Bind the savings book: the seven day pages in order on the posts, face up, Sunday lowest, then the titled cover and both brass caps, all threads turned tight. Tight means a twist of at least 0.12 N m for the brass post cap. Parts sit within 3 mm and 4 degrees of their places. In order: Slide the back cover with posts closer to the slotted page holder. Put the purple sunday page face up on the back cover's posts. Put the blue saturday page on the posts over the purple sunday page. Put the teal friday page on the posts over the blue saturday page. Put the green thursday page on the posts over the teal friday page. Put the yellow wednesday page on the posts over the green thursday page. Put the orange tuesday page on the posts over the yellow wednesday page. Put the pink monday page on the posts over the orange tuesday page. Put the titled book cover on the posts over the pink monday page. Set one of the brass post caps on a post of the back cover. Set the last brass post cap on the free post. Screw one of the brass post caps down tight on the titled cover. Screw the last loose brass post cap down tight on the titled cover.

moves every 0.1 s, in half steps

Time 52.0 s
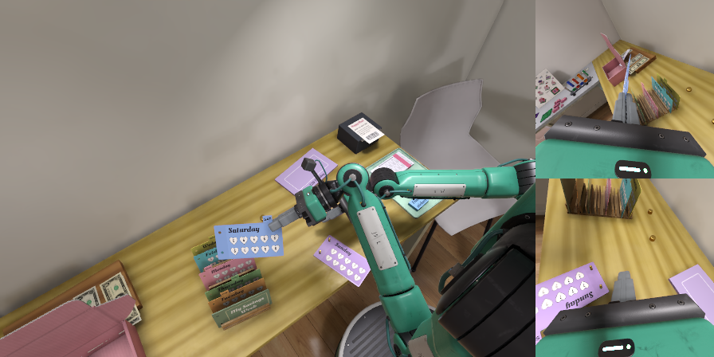C552 R530729382425564485459471586000e663683381 L493676347412537469499562578001e569688283

L576544498474526500500
L576548498474526498500
L578548498474526498500
L580548500474526500500
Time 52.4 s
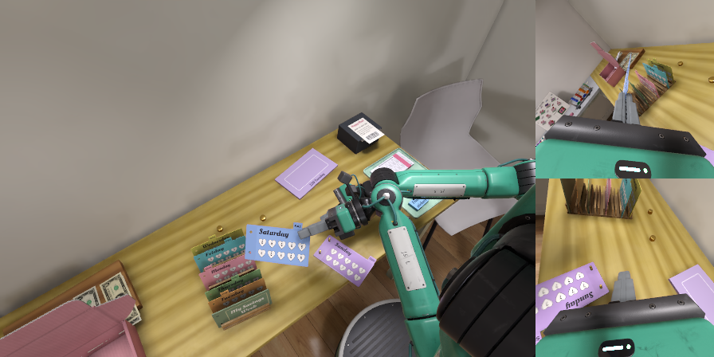C552 R530729382425564485459471586000e663683381 L510686347407532480513577563001e576687269

L580550500474526502500
L580554500474526504500
L578558500473524506500
L578562500473522510500
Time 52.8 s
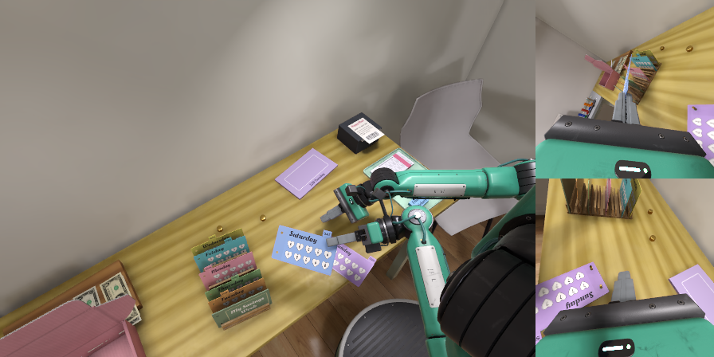C552 R530729382425564485459471586000e663683381 L528699347404525492520589542001e580685259

L578562502473522512500
L580564502473522512500
L580566500473522512500
L580564500473522512500
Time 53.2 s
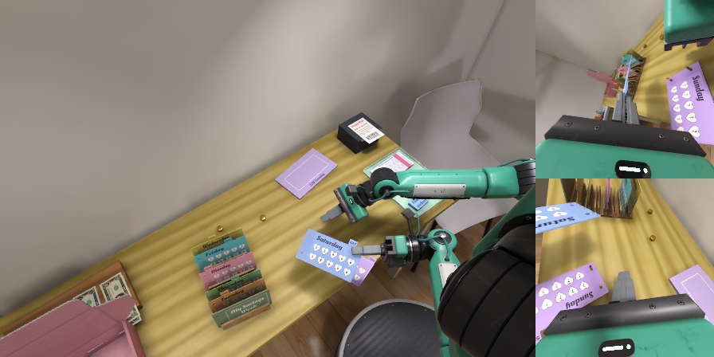C552 R530729382425564485459471586000e662683381 L546714347401515505516597519001e582684256

L578564502473522512500e505500508
L572564503475522510500
L564562505477520510500
L546550505483514507500
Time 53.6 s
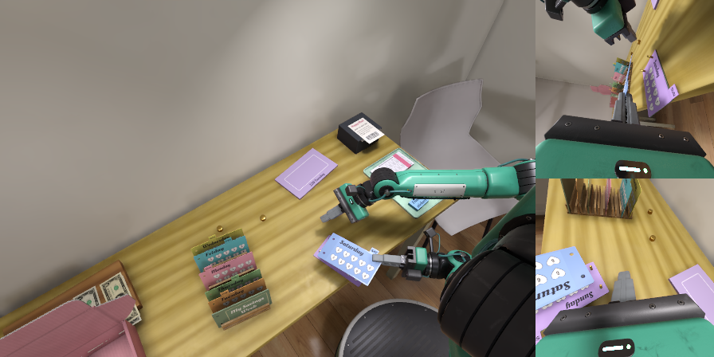C552 R530729382425564485459471586000e662683381 L560726348402509517509600500001e584684259

L528540506490508505500
L512526505494504502500
L500514502
L498506500
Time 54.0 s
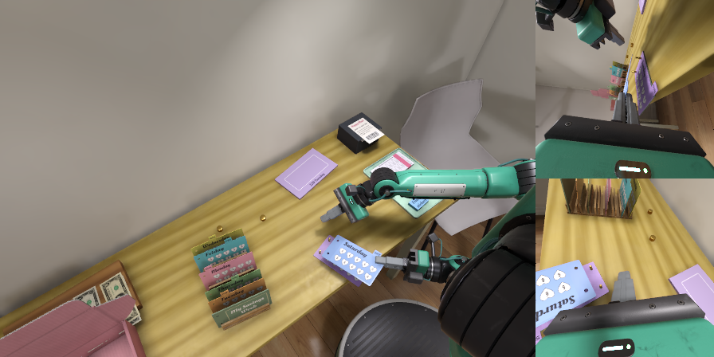C552 R530729383425564485459471586000e662683381 L563732349402508520507600495001e585684263

hold
hold
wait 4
L494500502
L487502509
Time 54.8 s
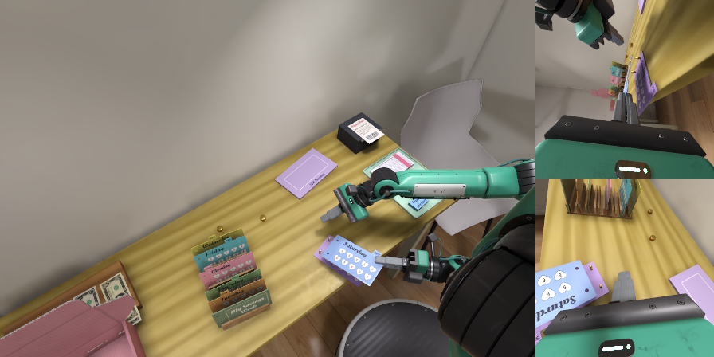C552 R530729382425564485459471586000e662683381 L563733349402508520507600495001e585685263

L481506515
L479506517
L483506513
L491508507
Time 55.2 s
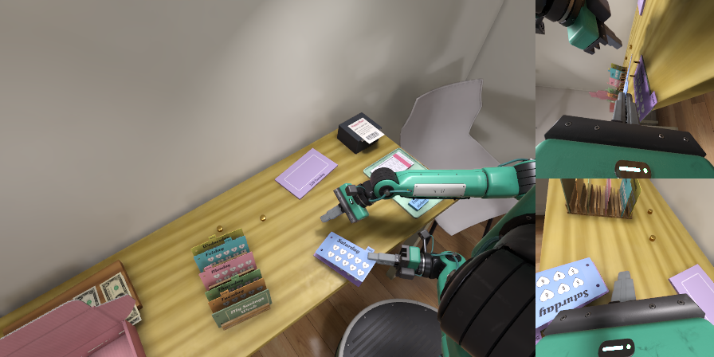C552 R530729383425564485459471586000e662683381 L558734353402508520507600495001e583685266

L496510504
L498512500
L500512498
L500514498
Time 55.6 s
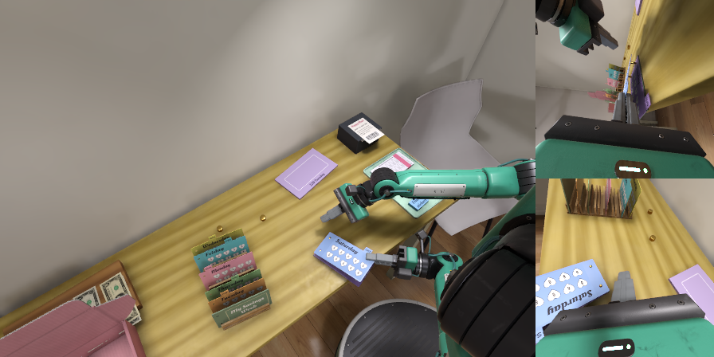C552 R530729382425564485459471586000e662683381 L558737354402508520507600495001e583685268

L500512498
L500508498
hold
hold
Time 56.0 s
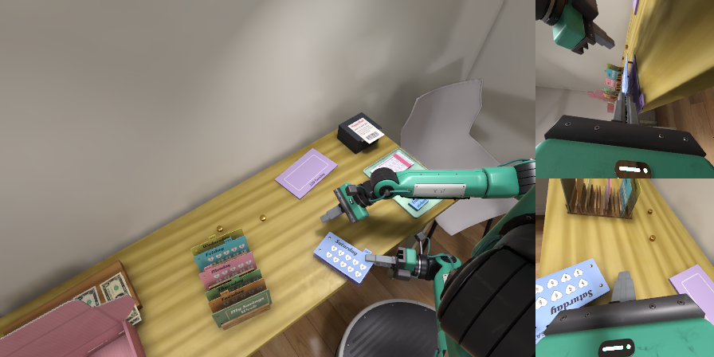C552 R530729383425564485459471586000e662683381 L558739354402508520507600495001e583686269

hold
hold
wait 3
L502498498500498500500e490502505
L502500496
